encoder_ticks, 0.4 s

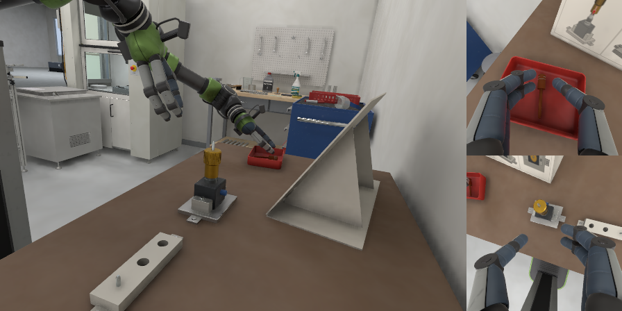R joints -21 -1 108 46 -81 89, 488 33 218, 36 23 -90, 30 -95 -12, 52, tips 0 -35 145, 12 34 147, -12 34 147. L joints 37 18 47 69 -61 14, 618 463 47, 74 20 -64, 26 -97 0, 25, tips 0 22 145, 12 -21 146, -12 -21 147. Torso joints 829. Base. Camera 747 -446 296, -26 92 -30, 95 29 8
1808,2040,3279,2566,1130,3062,52,0,-35,145,12,34,147,-12,34,147,2468,2248,2580,2834,1355,2202,25,0,22,145,12,-21,146,-12,-21,147,829,0,0,2048

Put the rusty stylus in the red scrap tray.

1808,2040,3278,2566,1130,3062,52,0,-35,146,12,34,147,-12,34,147,2470,2159,2886,2672,1212,2508,40,0,30,145,12,-28,146,-12,-28,146,829,0,0,2048
